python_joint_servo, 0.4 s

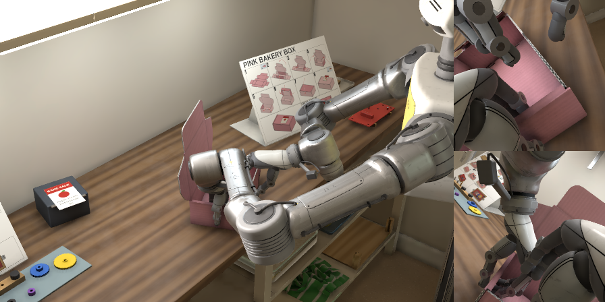R joints 49 21 -82 125 -14 -101 87, 512 73 120, 43 11 -90, 88 15 44, 37, tips 14 24 135, 25 77 135, 6 78 135, -11 79 131. L joints 58 50 -67 108 84 -58 -24, 583 111 32, 0 12 -99, -3 99 12, 8, tips 16 -37 134, 25 -61 135, 7 -62 134, -11 -61 129. Torso joints 770. Base. Camera 223 1409 1063, 22 -83 -52, -96 -26 2
right.servo_j([0.856, 0.361, -1.431, 2.177, -0.249, -1.756, 1.520])
right.gripper.move(0.037)
right.move_thumb(0.014, 0.024, 0.135)
right.move_index(0.025, 0.077, 0.135)
right.move_middle(0.006, 0.078, 0.135)
right.move_ring(-0.011, 0.079, 0.131)
left.servo_j([1.010, 0.866, -1.175, 1.883, 1.459, -1.007, -0.425])
left.gripper.move(0.008)
left.move_thumb(0.016, -0.037, 0.134)
left.move_index(0.025, -0.061, 0.135)
left.move_middle(0.007, -0.062, 0.134)
left.move_ring(-0.011, -0.061, 0.129)
torso.move(0.770)
base.move(0.000, 0.000, 0.000)

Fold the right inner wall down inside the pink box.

right.servo_j([0.780, 0.690, -1.295, 2.412, -0.135, -1.514, 1.515])
right.gripper.move(0.071)
right.move_thumb(0.011, 0.006, 0.134)
right.move_index(0.025, 0.096, 0.135)
right.move_middle(0.006, 0.096, 0.136)
right.move_ring(-0.011, 0.097, 0.131)
left.servo_j([0.986, 0.868, -1.164, 1.893, 1.464, -0.975, -0.435])
left.gripper.move(0.028)
left.move_thumb(0.014, -0.025, 0.134)
left.move_index(0.025, -0.074, 0.135)
left.move_middle(0.007, -0.073, 0.135)
left.move_ring(-0.011, -0.075, 0.131)
